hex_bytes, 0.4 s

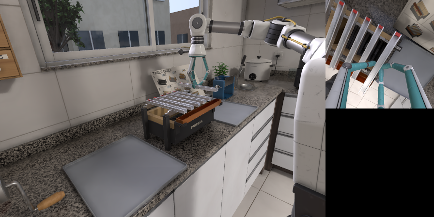R 161 212 863, -3 100 -3, 71 4 70, 13, tips 0 -19 198, 5 8 196, -6 8 196. Base. Camera 421, -2 35 94, 100 7 0

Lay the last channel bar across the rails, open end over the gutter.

8087F584C800800800FFF800800800800800800800800800800800800
